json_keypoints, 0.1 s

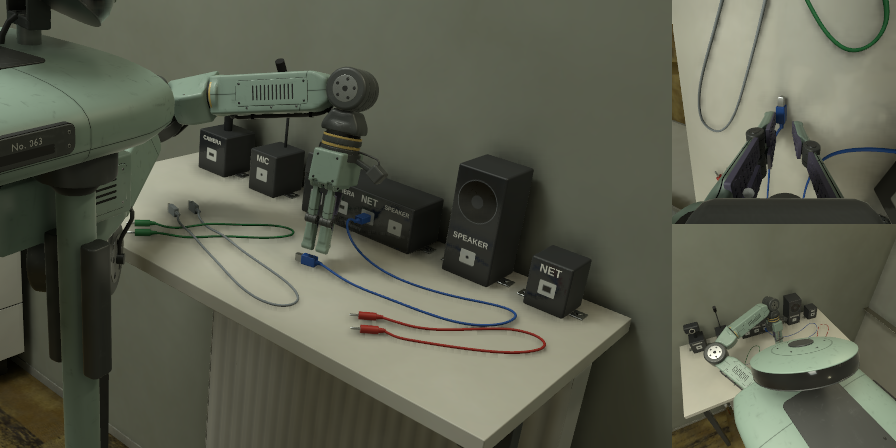R 570 -187 45, -23 -2 -97, 97 7 -23, 21. Base. Camera -524 -810 592, 81 44 -38, 52 -85 11
{"arm": {"points": [598.0, -184.5, 161.7, 550.3, -188.3, 49.8, 589.9, -185.5, 40.2]}, "base": [0.0, 0.0, 0.000]}

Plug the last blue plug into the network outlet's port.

{"arm": {"points": [616.2, -183.1, 149.6, 554.5, -187.7, 44.8, 592.5, -185.0, 30.2]}, "base": [-0.1, 0.0, 0.000]}
